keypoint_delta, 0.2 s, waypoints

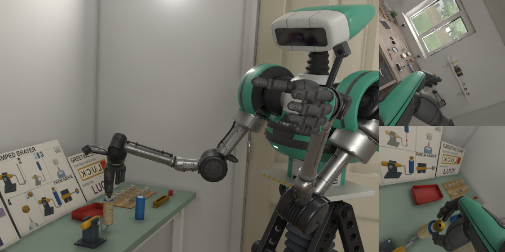R -263 509 1653, -2 100 -3, -19 2 98, 32, tips 15 23 124, 24 70 125, 6 70 125, -10 40 66, -21 39 60. L 139 49 737, -91 -15 -38, -36 -14 92, 96, tips 15 12 123, 21 -106 124, 4 -106 125, -13 -107 122, -28 -104 102. Base. Camera 658, 1 15 99, 100 -5 0

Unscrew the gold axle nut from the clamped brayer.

R497498498478501503526501501t500499500i500500500m500500500r500500500l500500500 L500500500 B500500500
